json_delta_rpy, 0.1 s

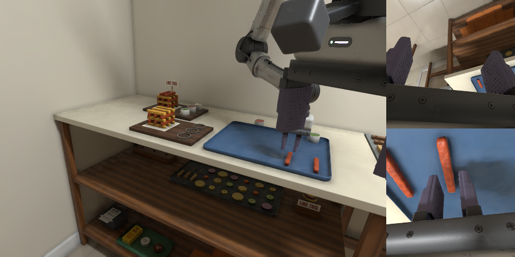R 110 -92 57, 0 -1 -100, 60 -80 0, 24. L 460 230 266, 0 0 -100, 0 -100 0, 94. Base. Camera 680 353 346, -42 -84 -35, -90 44 4

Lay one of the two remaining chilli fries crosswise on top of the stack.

{}
